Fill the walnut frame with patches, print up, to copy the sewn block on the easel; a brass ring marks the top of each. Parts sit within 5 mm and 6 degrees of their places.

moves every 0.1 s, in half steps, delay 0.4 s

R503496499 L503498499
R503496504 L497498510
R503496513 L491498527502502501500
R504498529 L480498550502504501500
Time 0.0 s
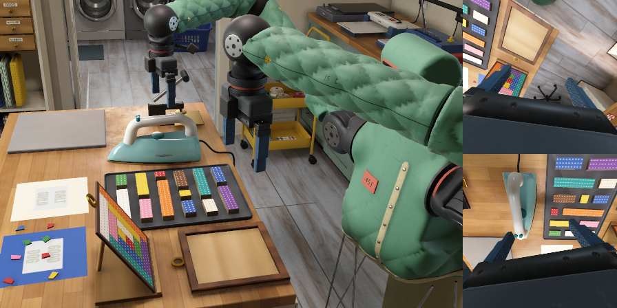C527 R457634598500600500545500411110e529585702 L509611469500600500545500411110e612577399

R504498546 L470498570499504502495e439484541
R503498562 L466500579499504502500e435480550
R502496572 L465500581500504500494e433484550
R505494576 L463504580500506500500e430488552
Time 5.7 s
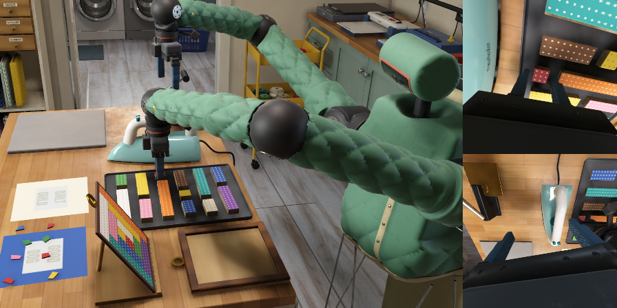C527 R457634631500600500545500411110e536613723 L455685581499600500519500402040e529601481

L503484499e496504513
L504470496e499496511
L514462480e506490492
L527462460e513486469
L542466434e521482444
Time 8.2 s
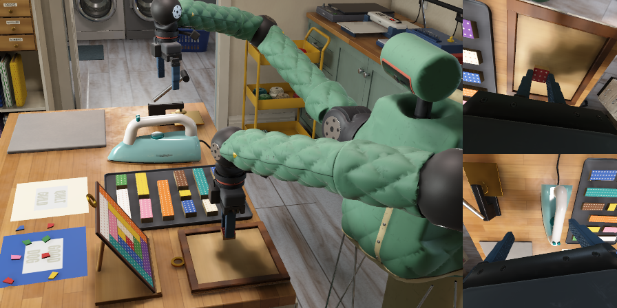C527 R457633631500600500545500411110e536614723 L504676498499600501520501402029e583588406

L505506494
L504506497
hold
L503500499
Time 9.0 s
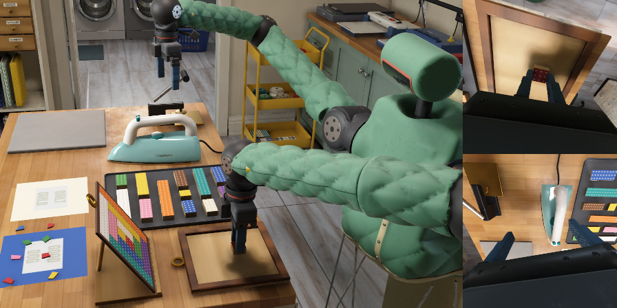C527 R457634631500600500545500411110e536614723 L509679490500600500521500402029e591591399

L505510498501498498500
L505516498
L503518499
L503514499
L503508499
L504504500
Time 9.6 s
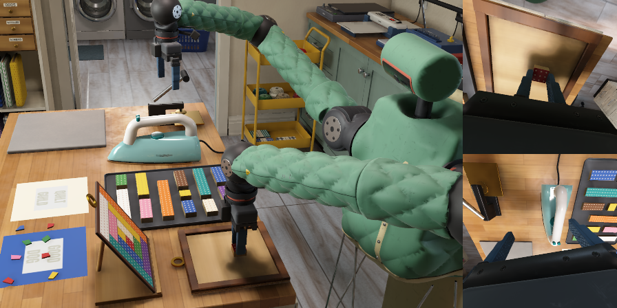C527 R457633631500600500545500411110e536614723 L509680489500600500522500402029e591592398

L503502499500500500510
L503498499500500500507
hold
hold
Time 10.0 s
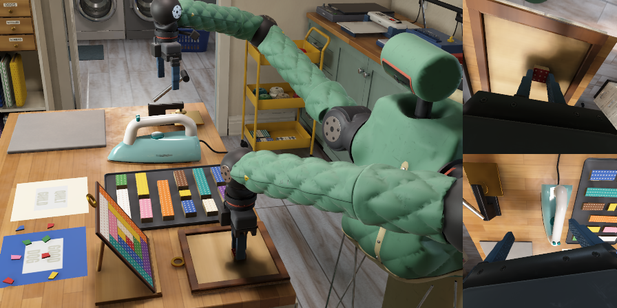C527 R457634631500600500545500411110e536614723 L509683489501600500522500402029e590593398

hold
hold
L503486499501500503500
L501474503e498488508
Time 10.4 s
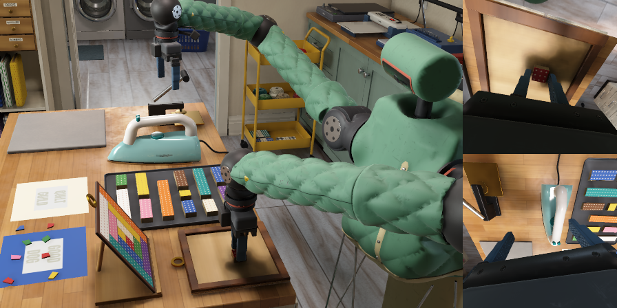C527 R457634631500600500545500411110e536614723 L510684490501600500522500402036e590594398

L491468518
L480468541
L466478568
L457490588500500500503e416486570
L454498593e412488579
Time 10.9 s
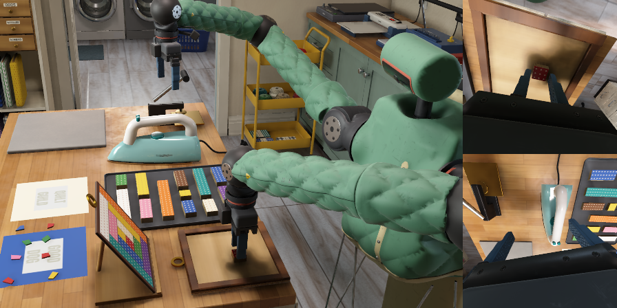C527 R457634631500600500545500411110e536614723 L509681490500600501522501402036e591592398

L450496596e413494582
L451496594e415502581
L454496593e420506581
L454496593e424508583
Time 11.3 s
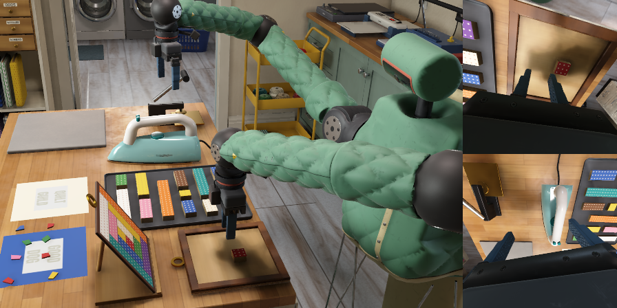C527 R457634631500600500545500411110e536614723 L501677506500600500522500402036e575587413

L453496595e425510588
L451498594499500502503e429514590
L453500591e434518588
L461504579502502501500e444520577
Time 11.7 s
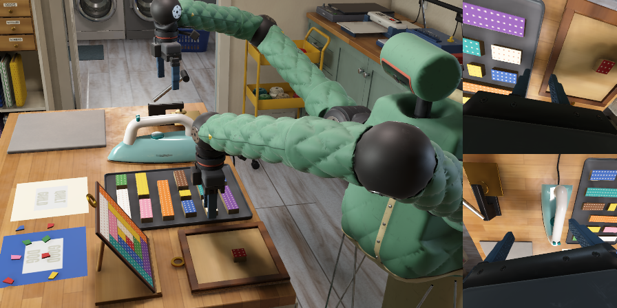C527 R457634631500600500545500411110e536614723 L491677524500600500522500403039e563586425

L471506559
L481506538
L490508524
L496508512
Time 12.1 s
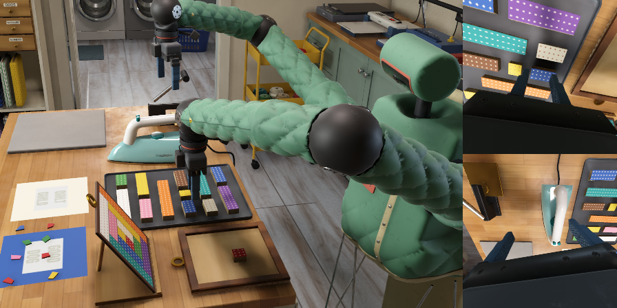C527 R457634631500600500545500411110e536614723 L480677544500600499522499402042e550588444

L499506506
hold
L503498499
hold
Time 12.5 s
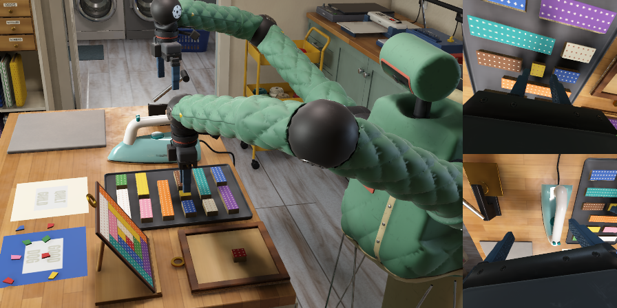C527 R457633631500600500545500411110e536613723 L475679554500600500521500402042e544590452

hold
L503510499
L504520500
L504520500
L503512499e488510512
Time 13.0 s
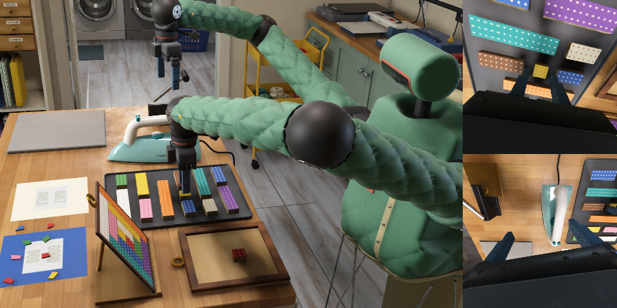C527 R457634631500600500545500411110e536614723 L474680555500600500521500402042e543591453

L504506497
L503500499
hold
L503498499500500500479
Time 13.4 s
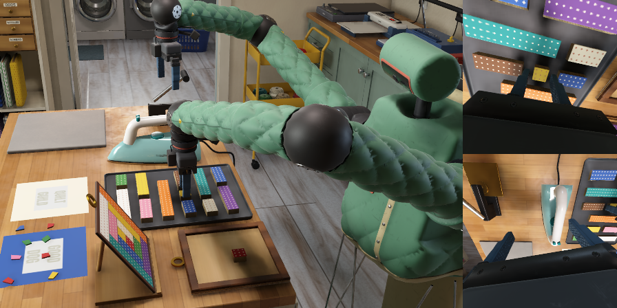C527 R457634631500600500545500411110e536614723 L475684555500600500521500402042e542592453

hold
hold
hold
L503494499
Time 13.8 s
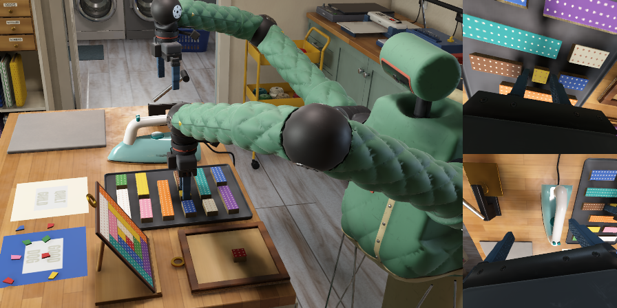C527 R457634631500600500545500411110e536614723 L475685555500600500521500402042e542592454

L503482499
L504470496
L511462478
L519462456
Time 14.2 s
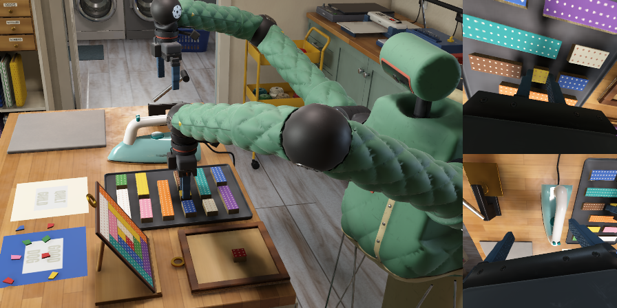C527 R457634631500600500545500411110e536613723 L475685555500600500521500402029e542592454

L530468430e534488450
L538476409e543490434
L541484402e547498427
L542492400e548506425
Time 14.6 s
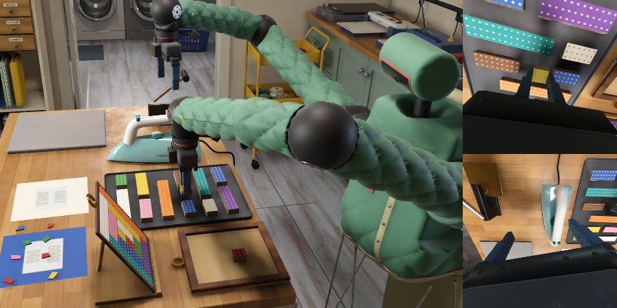C527 R457634631500600500545500411110e536613723 L476678550500600500521500402029e546589449

L542496400498500499500e548510425
L541498402e551510429
L542498400e555510429
L541498402e556514432
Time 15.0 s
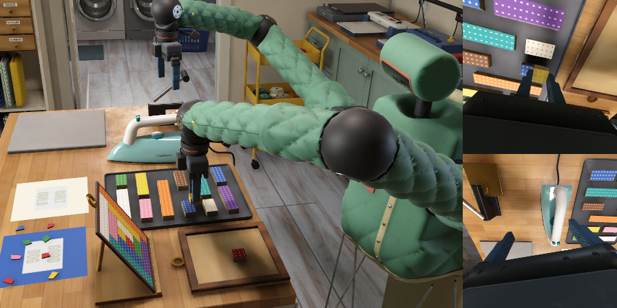C527 R458633631500600500545500411110e536614723 L484675533499600501521501402029e555587436

L541496400e560516432
L541500404e560518438
L535502419e550518449
L527504435e536518462
